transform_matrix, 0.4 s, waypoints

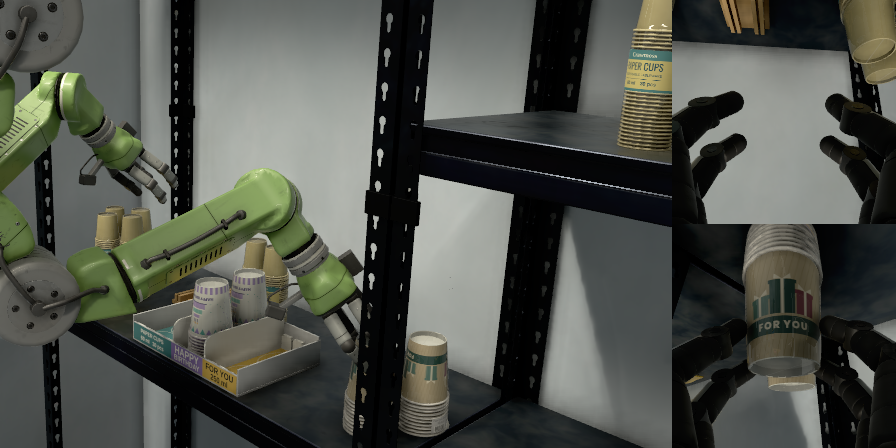R 472 -393 792, 43 -42 -80, 70 71 0, 51, tips 18 -34 146, 18 33 147, -18 30 147, -18 -30 147. L 559 202 905, 72 -1 -70, 2 100 0, 59, tips 18 38 147, 18 -37 147, -18 -38 147, -18 38 147. Base. Camera -327 -954 1215, 76 60 -25, 63 -77 5
right matrix: -0.567 0.702 0.431 0.472 0.561 0.713 -0.422 -0.393 -0.603 0.002 -0.798 0.792; gripper: 0.051; thumb: 0.018 -0.034 0.146; index: 0.018 0.033 0.147; middle: -0.018 0.030 0.147; ring: -0.018 -0.030 0.147
left matrix: -0.696 0.019 0.718 0.559 0.013 1.000 -0.014 0.202 -0.718 -0.001 -0.696 0.905; gripper: 0.059; thumb: 0.018 0.038 0.147; index: 0.018 -0.037 0.147; middle: -0.018 -0.038 0.147; ring: -0.018 0.038 0.147
base: 0.000 0.000 0.000

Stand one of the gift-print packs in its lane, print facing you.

right matrix: -0.567 0.702 0.431 0.472 0.561 0.712 -0.422 -0.393 -0.603 0.002 -0.798 0.792; gripper: 0.033; thumb: 0.018 -0.027 0.145; index: 0.018 0.025 0.145; middle: -0.018 0.023 0.145; ring: -0.018 -0.022 0.145
left index: 0.018 -0.038 0.147
